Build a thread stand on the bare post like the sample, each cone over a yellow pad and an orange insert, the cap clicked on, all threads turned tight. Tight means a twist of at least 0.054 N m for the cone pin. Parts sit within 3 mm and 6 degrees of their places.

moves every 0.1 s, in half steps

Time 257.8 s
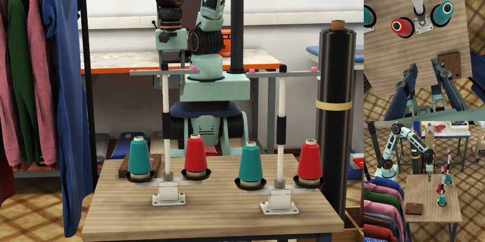C515 R490584657500600499400500497037e533476724

R469586555e494508483
R469586555
R469586557
R469588557
R467588557
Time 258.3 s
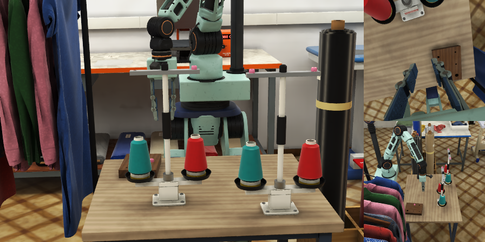C515 R482608672500600499400500497037e529479718

R469584555
R469586555
R467588557
R467588557e432534459
R471578552e429532467
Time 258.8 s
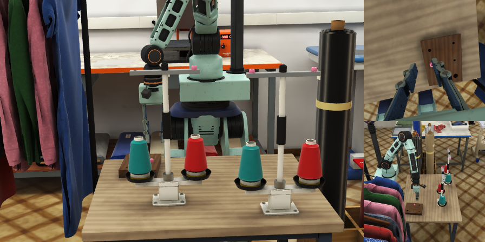C515 R473632688500600500400500497037e514486707

R477564541
R484542528
R493516511
R500502502
hold
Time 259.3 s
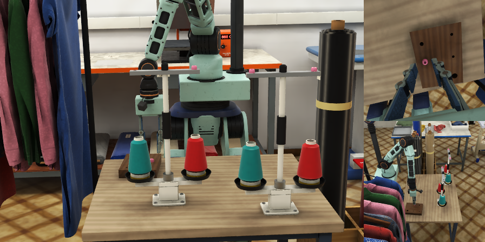C515 R470641694500600499400500497037e503490704

hold
R498516500
R498530500500500502500
R498534502
R502528500
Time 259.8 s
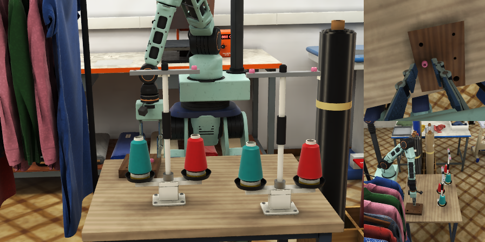C515 R470646694499600500400499497037e499493702

R500520500
R498512500
R500506500
hold
hold
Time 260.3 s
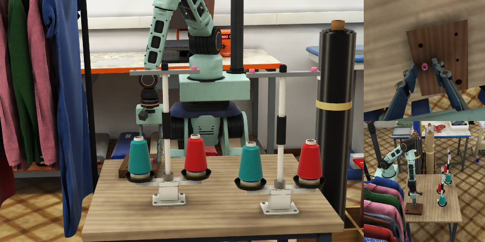C515 R470650694499600500400499497037e495495701

R500500500500500500471
hold
hold
hold
hold
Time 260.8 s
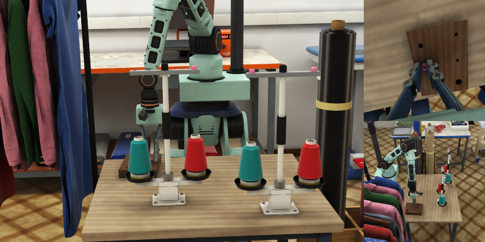C515 R469650694499600500400499497014e495495701

hold
R500498500
R500482502
R502462500
R500440486
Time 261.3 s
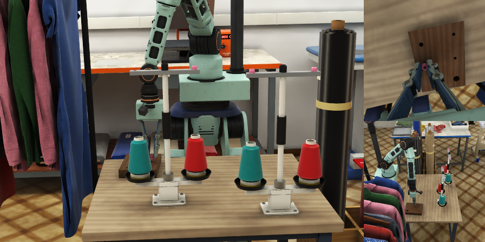C515 R470644694499600499400499497014e499492703

R500426472502500500500
R499412464e588468520
R499404462e579466530
R499402460
R498402458
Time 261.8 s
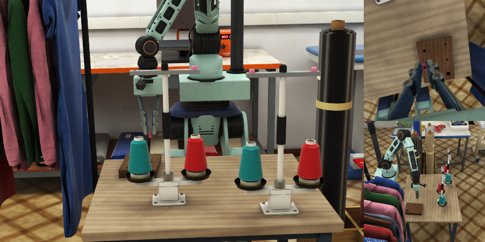C515 R469619684499600500400499497014e519483711

R498402458
R499402460
R498400458e523482535
R498400458
R498402458
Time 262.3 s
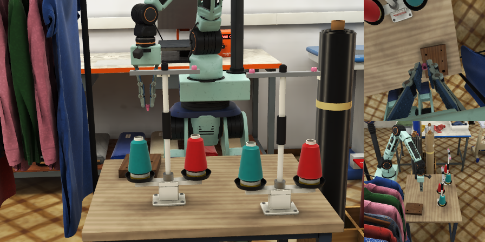C515 R469595674499600500400499497014e526476722

R496400458
R498402456
R498402454
R497404450e505506489
R498404444
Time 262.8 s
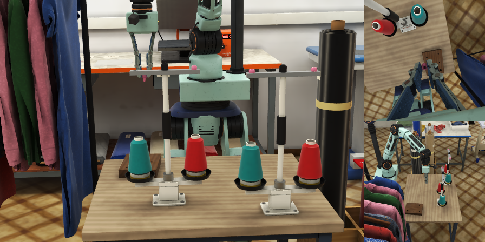C515 R469565661499600500400499497014e527475725

R500412437
R497418430
R497430418
R498446407
R496470400
